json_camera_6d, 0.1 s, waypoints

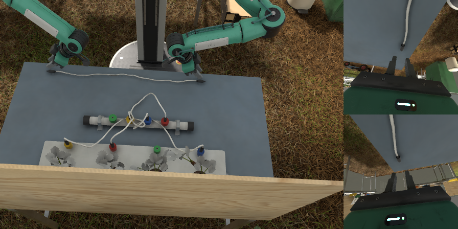R -522 -223 1270, -75 29 60, -4 88 -48, 25. L 122 -183 1300, 51 42 75, 2 -88 48, 25. Base. Camera 1122, 7 -47 -88
{"right": {"position": [-0.522, -0.223, 1.270], "rotation": [0.662, 0.379, 0.646, -0.037, 0.878, -0.477], "gripper": 0.025}, "left": {"position": [0.122, -0.183, 1.300], "rotation": [-0.859, 0.234, 0.455, 0.015, -0.877, 0.480], "gripper": 0.025}, "base": [0.000, 0.000, 0.000]}

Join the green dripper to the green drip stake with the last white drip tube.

{"right": {"position": [-0.523, -0.216, 1.283], "rotation": [0.664, 0.383, 0.642, -0.041, 0.876, -0.480], "gripper": 0.025}, "left": {"position": [0.126, -0.176, 1.313], "rotation": [-0.862, 0.234, 0.450, 0.013, -0.877, 0.481], "gripper": 0.025}, "base": [0.000, 0.000, 0.000]}
